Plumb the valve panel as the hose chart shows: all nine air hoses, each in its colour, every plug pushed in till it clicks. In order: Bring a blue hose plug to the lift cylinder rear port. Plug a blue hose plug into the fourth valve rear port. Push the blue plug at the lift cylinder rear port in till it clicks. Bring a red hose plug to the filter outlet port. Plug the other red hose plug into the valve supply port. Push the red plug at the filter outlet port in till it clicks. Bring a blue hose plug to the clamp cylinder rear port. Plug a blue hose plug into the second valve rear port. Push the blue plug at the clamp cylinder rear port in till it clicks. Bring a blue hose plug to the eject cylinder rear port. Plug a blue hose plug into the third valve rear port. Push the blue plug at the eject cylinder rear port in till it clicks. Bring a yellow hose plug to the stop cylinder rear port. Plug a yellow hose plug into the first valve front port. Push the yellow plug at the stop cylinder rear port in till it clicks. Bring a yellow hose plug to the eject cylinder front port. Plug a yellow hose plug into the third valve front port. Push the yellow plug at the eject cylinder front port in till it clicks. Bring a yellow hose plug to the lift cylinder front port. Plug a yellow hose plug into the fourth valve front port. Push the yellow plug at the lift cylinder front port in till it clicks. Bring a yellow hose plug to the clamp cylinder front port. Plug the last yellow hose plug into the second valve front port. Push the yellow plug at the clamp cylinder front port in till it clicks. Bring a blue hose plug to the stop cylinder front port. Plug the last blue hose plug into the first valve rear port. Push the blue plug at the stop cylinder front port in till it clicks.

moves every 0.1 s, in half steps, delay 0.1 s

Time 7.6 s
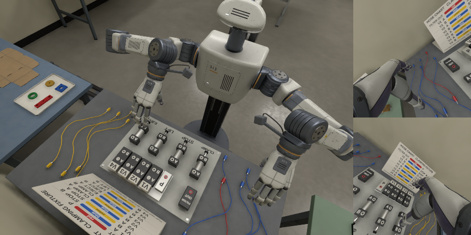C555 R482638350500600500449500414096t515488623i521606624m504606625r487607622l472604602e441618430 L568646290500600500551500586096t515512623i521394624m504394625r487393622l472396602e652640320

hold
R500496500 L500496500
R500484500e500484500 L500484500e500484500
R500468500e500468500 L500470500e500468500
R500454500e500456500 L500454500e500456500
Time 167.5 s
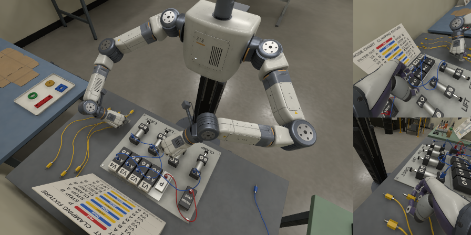C555 R433717397517589542589504455003t518535606i518558608m506546561r490543555l478543550e421648458 L496671333483594530587500549021t515478624i515428625m506456574r490460566l479461560e608639327

R437412486472502513500 L466500518500510502500
R436408484469502515500 L454500526501508502500
R437408482469502515500 L445500531
R441408481469502515500e489458526 L446500534500498500500
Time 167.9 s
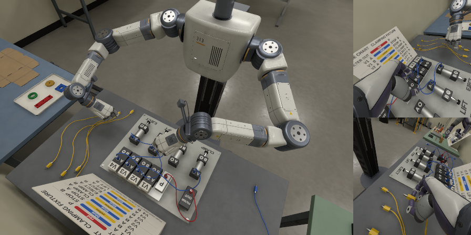C555 R420699393508597523588504453003t518534606i518558608m506546562r490543555l477543551e418639465 L489671336484594531590501543021t515478624i515428625m506456574r490460566l479461560e601640326

R448408477467502516500 L453500531499492498500
R456406468467502516500 L463500524499490498500
R464404462467502516500 L475500518498490500500
R470402457465502518500 L485500511
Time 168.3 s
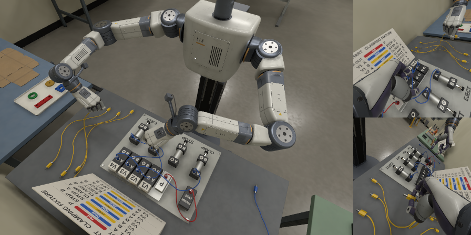C555 R409680387498600500587502451003t518534606i518558608m506546562r490543555l477543551e416632470 L480671343484594531589500546021t515478624i515428625m506456574r490460566l479461560e591640327

R472404456465502518500
R477404453465502518500
R479408451465504516500e497480497
R487410447465504516500e497480495
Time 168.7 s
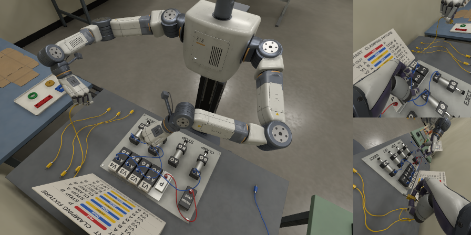C555 R402660377485596476586501449003t518534606i518558608m506546562r490543555l477543551e416628471 L478671344483594530587500549021t515478624i515428625m506456574r490460566l479461560e588641327

R492412442465502518500e497486487
R502418436466502518500e498490483
R509422432466502518500
R510426435467502516500t501511494i503488492m500499501r500500501l501499500
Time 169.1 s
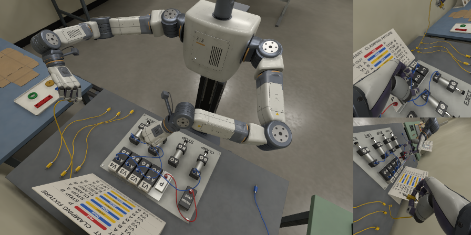C555 R400642365474585454585499448003t518534606i518558608m506546562r490543555l477543551e415625469 L478671344483594530587500549021t515478624i515428625m506456574r490460566l479461560e588641327

R510430443472502513500t500510495i502489493
R509436457479502511500
R507440471483500508500
R502444484
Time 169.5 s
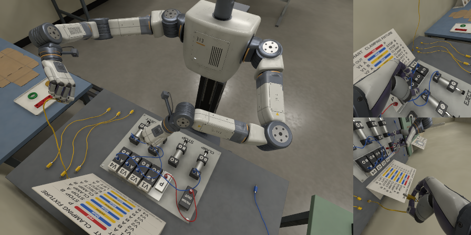C555 R402627352465572440585497447002t517534606i518558607m506545563r490543556l478542551e415624463 L478671344483594530587500549021t515478624i515428625m506456574r490460566l479461560e588641327

R500444494496500501500
R500442498498498501500
R500434500
R502420500500494502500e501462471
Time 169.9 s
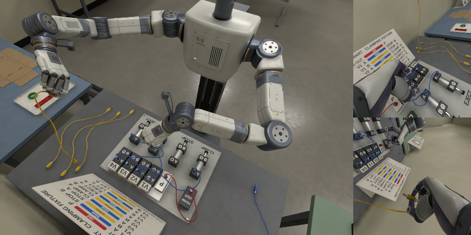C555 R402615350464568436585496448002t517534606i518558607m506545563r490543556l478542551e415621459 L478671344483594530587500549021t515478624i515428625m506456574r490460566l479461560e588641327

R502410500500492500500e505452466
R509410504498488501500
R522418510498484501500
R541432517498480501500
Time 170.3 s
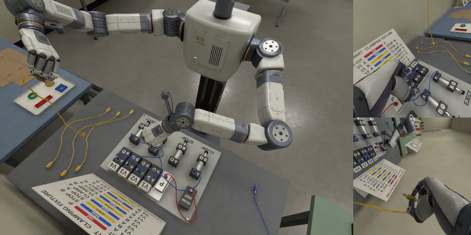C555 R403598350467567434588496453002t517534606i518558607m506545563r490543556l478542551e416612453 L478671344483594530587500549021t515478624i515428625m506456574r490460566l479461560e588640327

R559448521496478501500
R572460525495476503500
R579466528495474503500
R583470529495472503500e500498508
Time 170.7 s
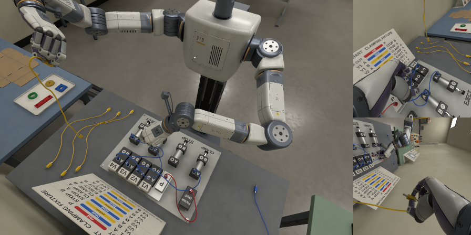C555 R414586354477565427594496467002t517534606i518558607m506545563r490543556l478542551e416609451 L478671344483594530587500549021t515478624i515428625m506456574r490460566l479461560e588640327

R586472528495472503500t501512494i503487492e500498506
R586472528496472501500t501515492i503485490e500496498
R586472528496470501500t502517490i504483488e501494494
R585472530496470501500t502519488i504481486
